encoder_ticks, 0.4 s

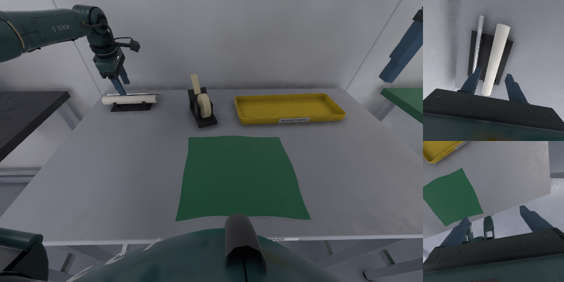R joints -17 138 38 98 -44 94 -147, 393 -277 283, 0 0 -100, 0 -100 0, 110. L joints 110 38 -123 49 -69 75 -71, 632 403 93, 19 4 -98, -96 -21 -19, 54. Torso joints 260. Base. Head 8 45. Camera 110 11 390, 70 10 -71, 14 -99 0
1851,3613,2484,3163,1550,3116,378,110,3299,2480,652,2607,1268,2904,1236,54,260,0,0,2048,2138,2563

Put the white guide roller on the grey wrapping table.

1851,3613,2484,3163,1550,3116,378,110,3222,2465,661,2571,1265,2842,1218,54,260,0,0,2048,2138,2563
